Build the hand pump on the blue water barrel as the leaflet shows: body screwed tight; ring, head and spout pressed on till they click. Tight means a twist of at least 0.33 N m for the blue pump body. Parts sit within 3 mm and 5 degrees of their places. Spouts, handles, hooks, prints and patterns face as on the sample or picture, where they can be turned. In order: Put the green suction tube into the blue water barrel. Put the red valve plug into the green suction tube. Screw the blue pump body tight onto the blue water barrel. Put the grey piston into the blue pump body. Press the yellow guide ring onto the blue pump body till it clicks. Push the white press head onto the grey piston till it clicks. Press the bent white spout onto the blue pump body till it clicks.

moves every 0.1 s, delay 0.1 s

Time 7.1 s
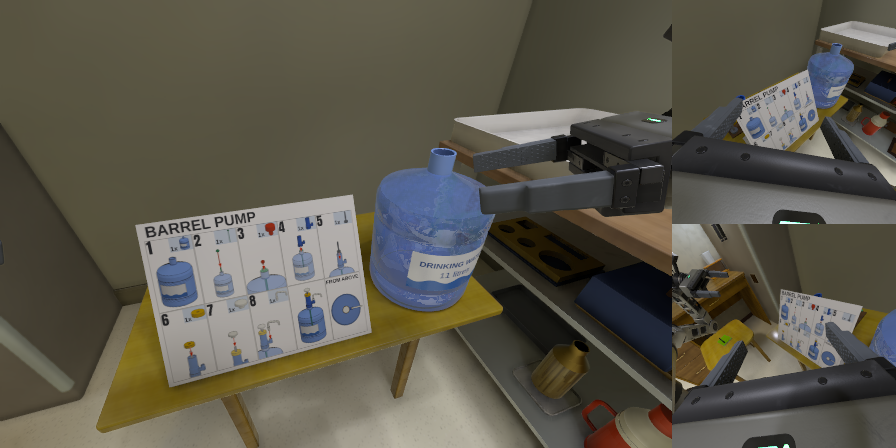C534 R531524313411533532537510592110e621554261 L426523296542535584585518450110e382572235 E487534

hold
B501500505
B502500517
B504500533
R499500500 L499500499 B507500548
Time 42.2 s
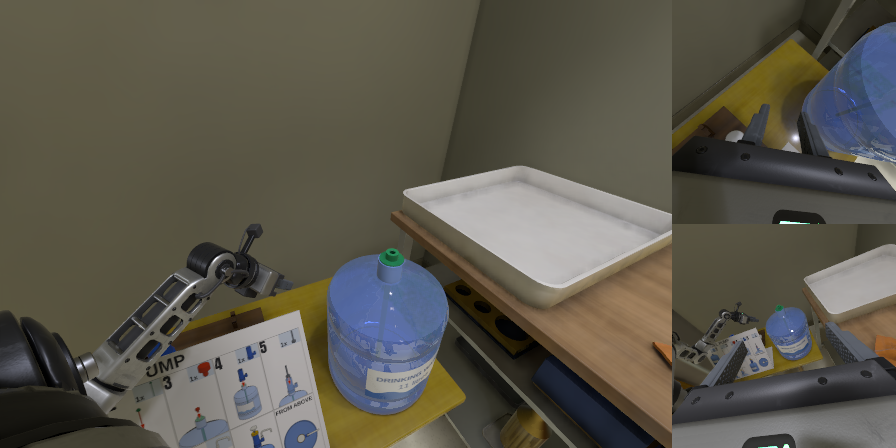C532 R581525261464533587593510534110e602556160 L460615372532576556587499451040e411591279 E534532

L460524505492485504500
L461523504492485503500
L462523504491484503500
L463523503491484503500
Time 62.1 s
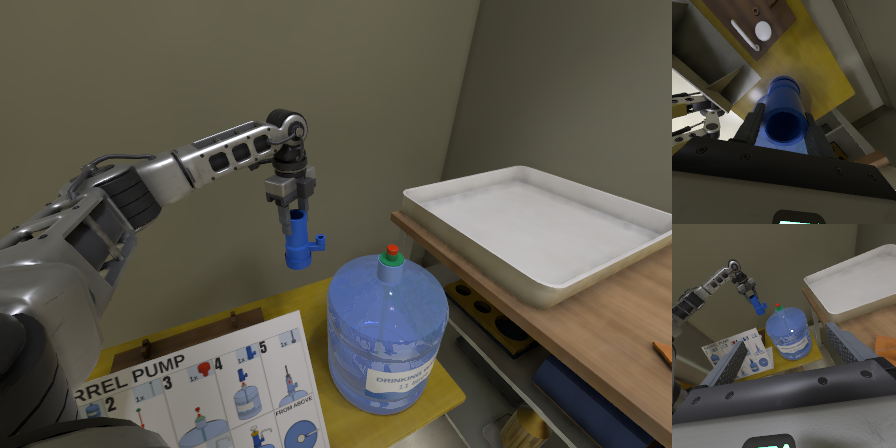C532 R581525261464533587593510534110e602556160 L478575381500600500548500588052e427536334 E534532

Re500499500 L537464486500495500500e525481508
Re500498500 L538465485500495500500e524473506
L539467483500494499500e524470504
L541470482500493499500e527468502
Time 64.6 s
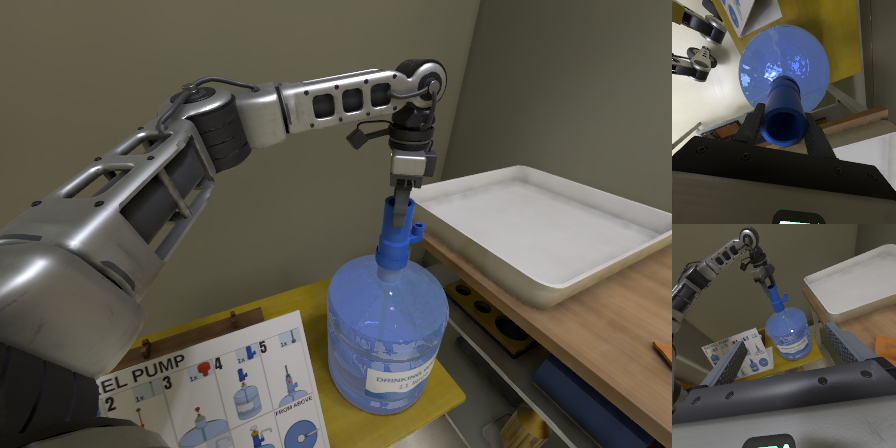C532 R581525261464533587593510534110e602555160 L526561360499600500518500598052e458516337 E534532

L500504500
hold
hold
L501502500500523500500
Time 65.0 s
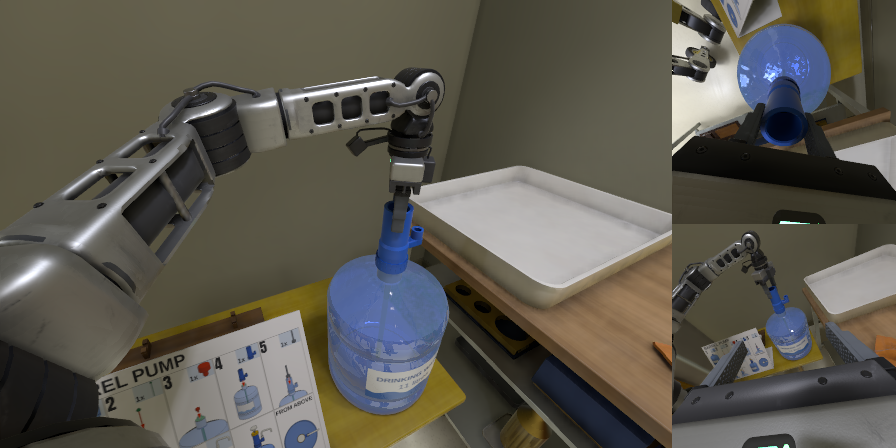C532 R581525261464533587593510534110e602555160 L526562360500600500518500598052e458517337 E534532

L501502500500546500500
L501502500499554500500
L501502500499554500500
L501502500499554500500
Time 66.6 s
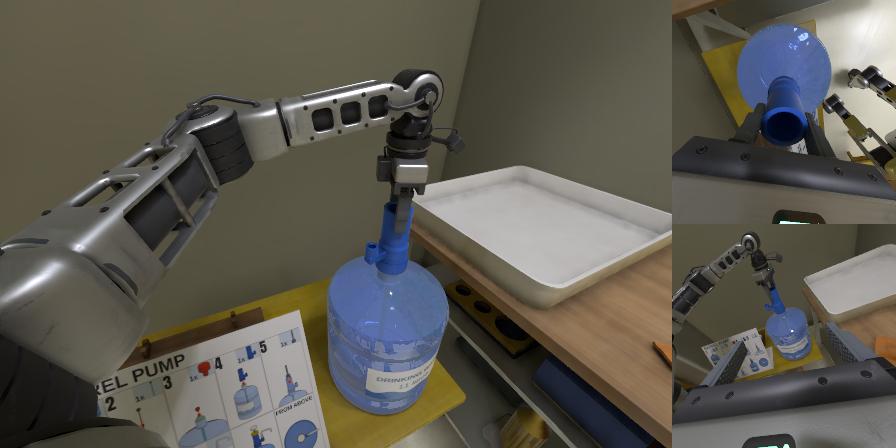C532 R581525261464533587593510534110e602555160 L525563360500600500477500403052e458521338 E534532

L501502500499555501500
L501502499500555501500
L501502499500554501500
L501502499500554501500
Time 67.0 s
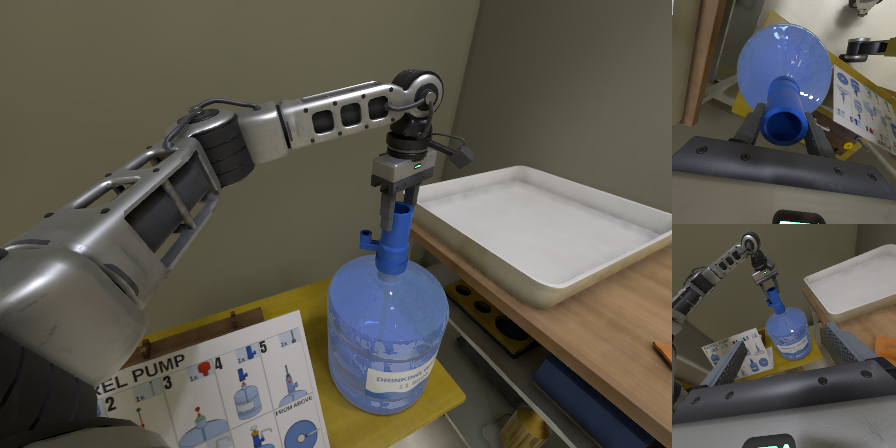C532 R581525261464533587593510534110e602555160 L526563360500600500413500451052e458522338 E534532

L501502499500555501500
L501502499500555501500
L501502499500555501500
L501502499500555501500
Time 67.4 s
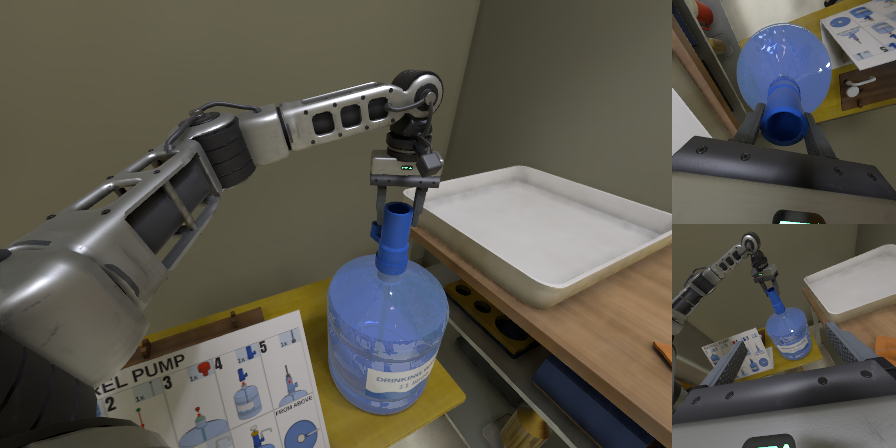C532 R581525261464533587593510534110e602555160 L526563360500600500405500530052e459522338 E534532

L501502499500551501500e502499500
L501502499500532501500
L501502499500511501514
hold
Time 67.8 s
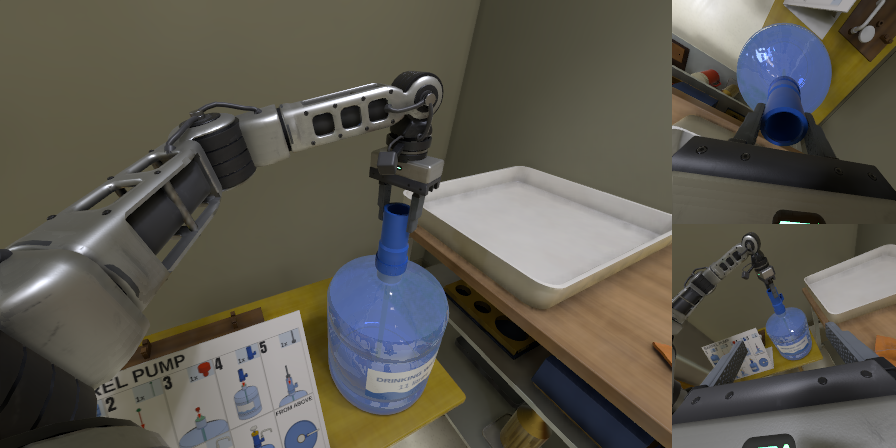C532 R581525261464533587593510534110e602556160 L526564360500600500430500571066e459523338 E534532

hold
hold
L499500501500497500500
L500500501500478500500
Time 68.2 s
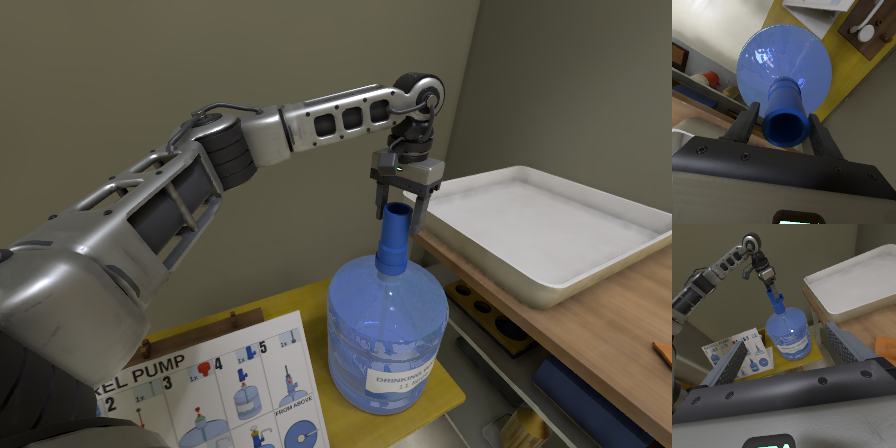C532 R581525261464533587593510534110e602556160 L526564360499600500428500570066e459523338 E534532

L500500500500458500500
L500500499500449500500
L500500500500447500500
L500500500501447500500
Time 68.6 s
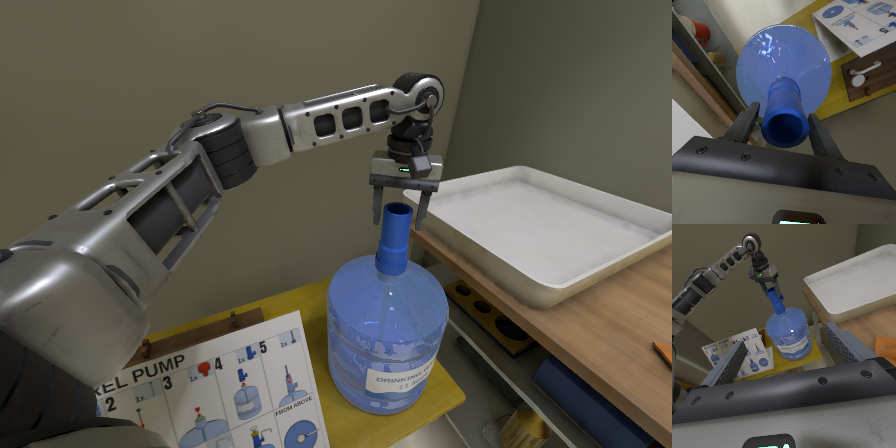C532 R581525261464533587593510534110e602556160 L526564360499600500400499506066e459523338 E534532

L500500500501447500500
L500500500500447500500e498495499
L500500500500447500500
L500499500500447500500
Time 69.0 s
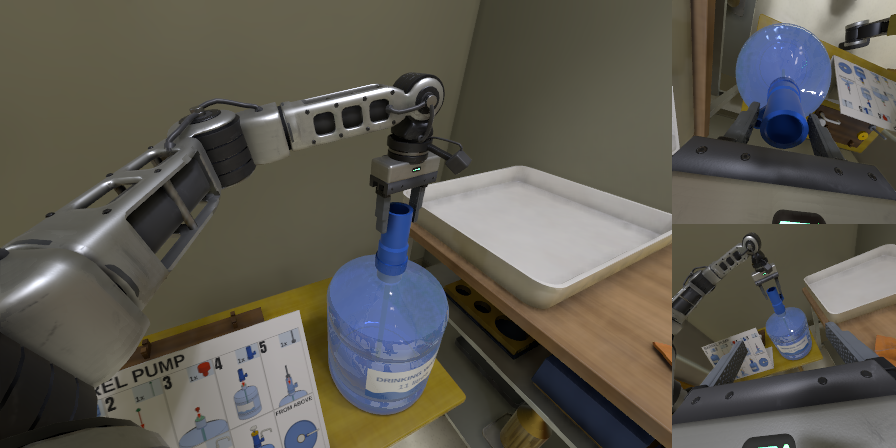C532 R581525261464533587593510534110e602555160 L526564360499600500427499432066e459521338 E534532

L500499500500447500500
L500500500501447500500
L500500500501447500500
L500500500500447500500
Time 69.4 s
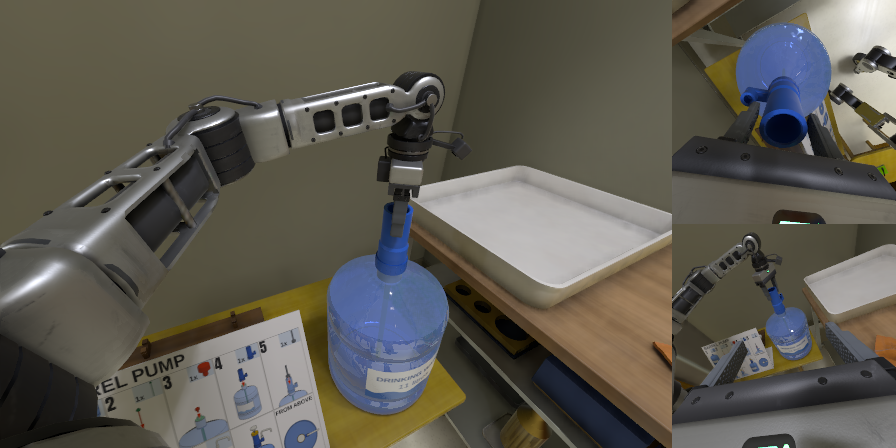C532 R581525261464533587593510534110e602555160 L526563360499600500498500400066e458521338 E534532

L500500500500447500500
L500500500500447500500
L500500500500447500500
L500500500500447500500
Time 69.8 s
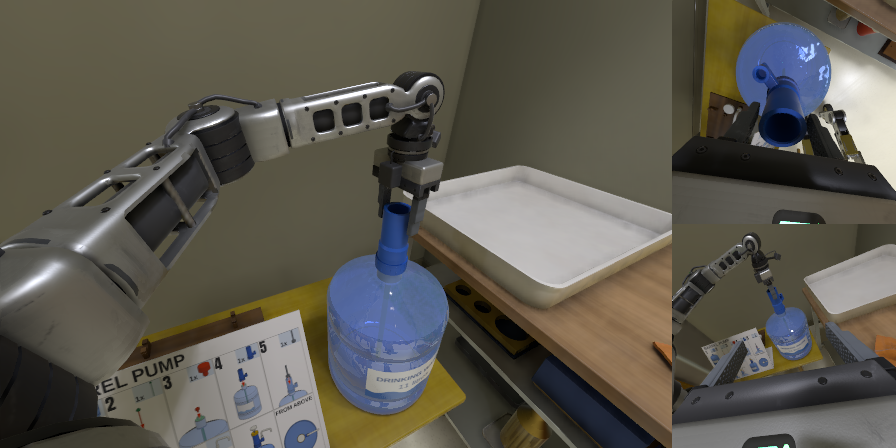C532 R581525261464533587593510534110e602555160 L526563360500600499571500430066e458520338 E534532

L500500500501447500500
L500500500501447501500
L500500500500447500500e499494499
L500500500500447500500
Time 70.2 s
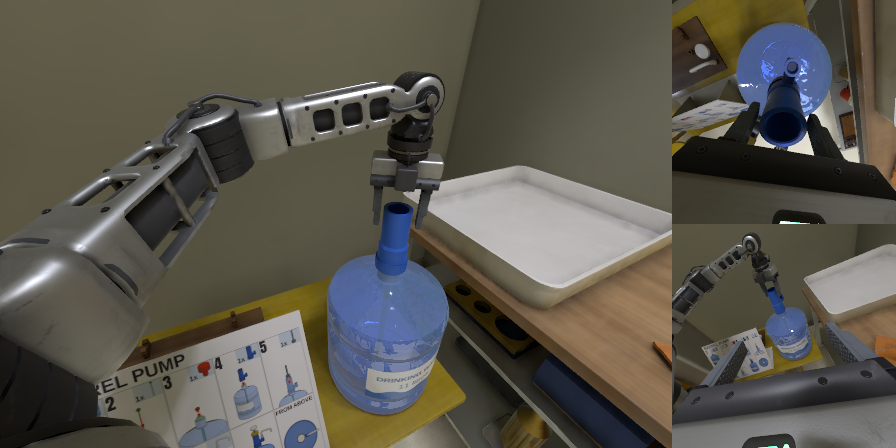C532 R581525261464533587593510534110e602555160 L526564360500600500600500503066e458519337 E534532

L500500500500447500500
L500500500500447500500
L500500500500447500500
L500500500500447500500
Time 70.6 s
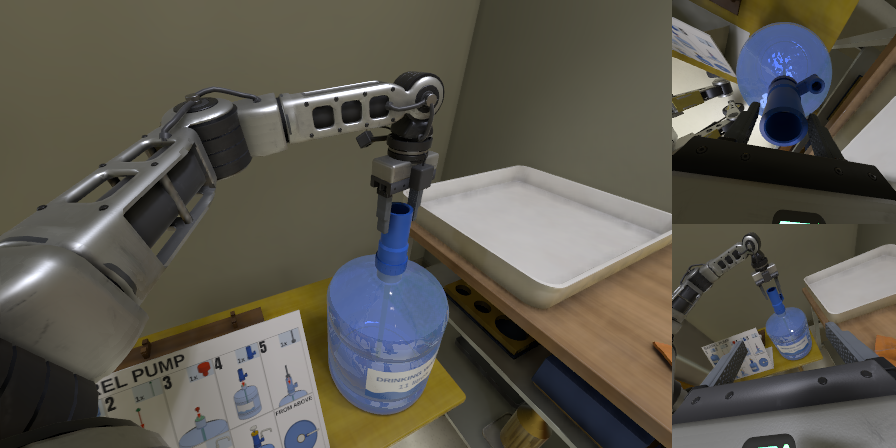C532 R581525261464533587593510534110e602555160 L526564360500600500559500581066e458518337 E534532

L500500500500451500500
L500500500500470500500
L500500500500489500500
hold
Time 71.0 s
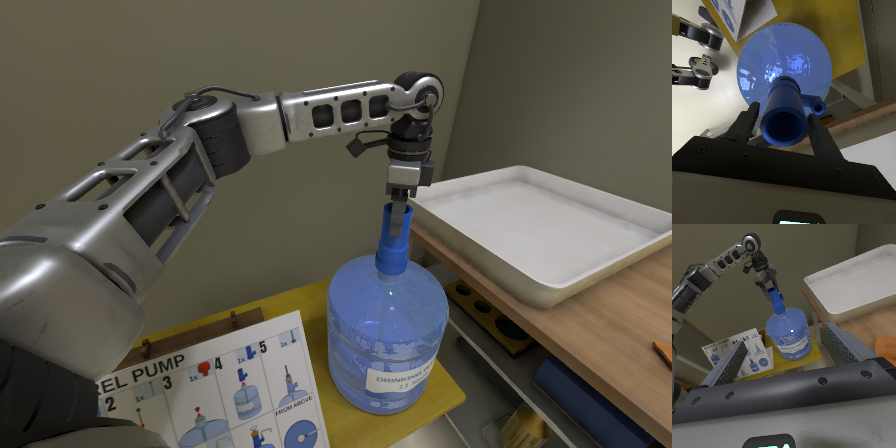C532 R581525261464533587593510534110e602555160 L526564360500600500525500597066e458518337 E534532

hold
L500500500500501500482
hold
hold
